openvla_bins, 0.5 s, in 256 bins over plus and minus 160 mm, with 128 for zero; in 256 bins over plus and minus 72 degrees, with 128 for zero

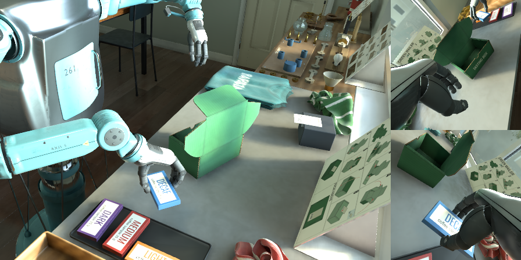R -86 135 839, -1 84 54, 91 -21 35, 51, tips 15 13 125, 21 79 125, 4 79 125. L -1 -251 1214, -9 83 55, -47 -52 71, 26, tips 15 -26 124, 21 -67 125, 4 -68 125. Base. Camera 688, 8 -83 -55

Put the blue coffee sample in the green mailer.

110 91 164 125 174 152 95 128 128 128 128 128 128 128 128 128 128 128 128 128 128 128 70 128 128 128 128 128 128 128 128 128 128 128 128
